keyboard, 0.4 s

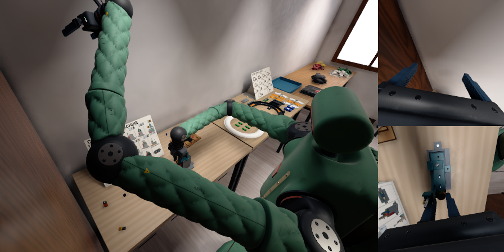R -20 830 745, 0 100 0, 76 0 -65, 24. L -407 162 765, -85 47 24, 38 24 89, 110. Base. Camera 950, 4 60 80, 100 -6 0

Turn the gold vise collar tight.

R> d6 r1 s2 q48 x1 L> s1
